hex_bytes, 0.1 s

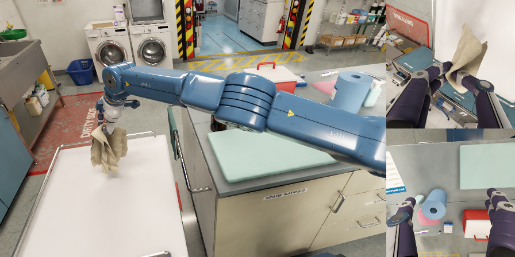R 742 255 856, 0 100 0, -98 0 -21, 126, tips 0 -75 146, 12 74 147, -12 74 147. L -300 418 587, -49 83 27, 33 46 -82, 0, tips 0 8 145, 12 -4 147, -12 -4 148. Camera 676, -2 59 80, 100 3 0

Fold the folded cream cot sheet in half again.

8008008008008008000008008008008008008008008008008A68347A37F1915854FF4800800800800800800800800800
